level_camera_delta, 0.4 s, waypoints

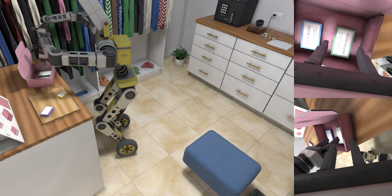R -759 668 1401, -5 75 -66, -18 65 74, 30. L -716 748 1257, -26 96 -7, -25 0 97, 64. Base. Camera 1676, 3 63 78, 100 -4 0

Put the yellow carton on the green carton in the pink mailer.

R500500500 L551467444505473493500
